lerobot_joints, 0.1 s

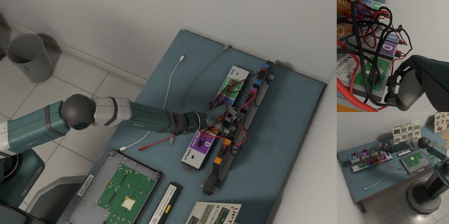R joints 50 64 72 -33 -67, 567 -637 161, 4 -91 -42, 99 -3 16, 8, tips 15 31 107, 18 62 108, 6 44 65. Torso joints 681. Base. Camera -12 -760 1431, 36 26 -89, 46 -88 -7
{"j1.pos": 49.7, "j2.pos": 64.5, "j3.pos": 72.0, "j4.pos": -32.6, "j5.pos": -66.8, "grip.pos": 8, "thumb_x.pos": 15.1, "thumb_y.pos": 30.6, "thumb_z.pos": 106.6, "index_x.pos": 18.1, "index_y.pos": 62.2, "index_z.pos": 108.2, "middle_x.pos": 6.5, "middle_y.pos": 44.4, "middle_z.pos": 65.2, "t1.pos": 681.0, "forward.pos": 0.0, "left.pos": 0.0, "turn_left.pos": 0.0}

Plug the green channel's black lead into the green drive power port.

{"j1.pos": 49.7, "j2.pos": 64.6, "j3.pos": 71.7, "j4.pos": -32.6, "j5.pos": -66.6, "grip.pos": 15, "thumb_x.pos": 17.1, "thumb_y.pos": 25.6, "thumb_z.pos": 106.6, "index_x.pos": 17.1, "index_y.pos": 68.2, "index_z.pos": 107.2, "middle_x.pos": 6.5, "middle_y.pos": 44.8, "middle_z.pos": 71.3, "t1.pos": 681.1, "forward.pos": -0.1, "left.pos": 0.0, "turn_left.pos": 0.0}
